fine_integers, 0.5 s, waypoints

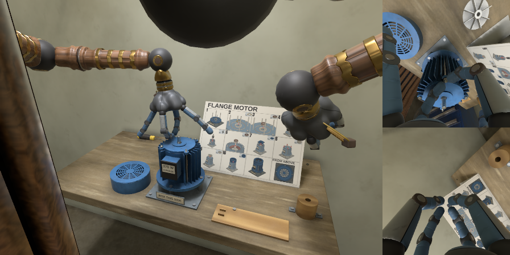R 579 -412 288, 78 -26 -57, 12 95 -27, 19, tips 0 -19 179, 19 0 178, 0 19 178, -20 0 178. L 582 57 191, -4 -14 -99, 99 9 -5, 12, tips 0 16 162, 142 0 161, 0 -16 162, -145 0 158. Base. Camera -138 -316 569, 85 35 -39, 37 -93 -2
57942,-41229,28834,-148,22041,-3754,1905,0,-1935,17857,1915,-17,17835,24,1930,17834,-1963,-45,17825,58239,5714,19080,20662,22716,-2005,1208,0,1578,16248,14219,0,16099,7,-1589,16184,-14489,-12,15788,0,0,0

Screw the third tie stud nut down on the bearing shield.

57944,-41219,28834,-154,22041,-3764,1915,0,-1939,17863,1945,-16,17850,24,1929,17820,-1990,-45,17839,58248,5713,19081,20663,22715,-2005,665,0,1026,16168,14583,0,15746,7,-1568,16079,-14539,-13,15714,16,5,5
